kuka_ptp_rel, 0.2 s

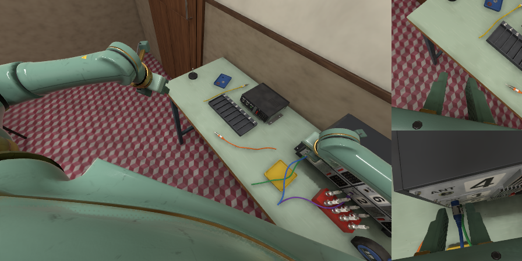R joints 40 52 -61 110 56 -101 121, 467 -329 910, 42 -30 -85, -58 -81 0, 27. L joints 55 68 -61 130 71 -86 81, 454 276 1045, 56 -6 -83, -11 -99 0, 27. Torso joints 410. Base. Camera 107 23 1431, 49 17 -86, 33 -94 0

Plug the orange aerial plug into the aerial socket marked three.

R: PTP_REL {A1 -0.01, A2 0.04, A3 0.00, A4 0.08, A5 0.00, A6 -0.04, A7 0.06}
L: PTP_REL {A1 -0.01, A2 0.05, A3 0.01, A4 0.08, A5 -0.01, A6 0.00, A7 0.04}
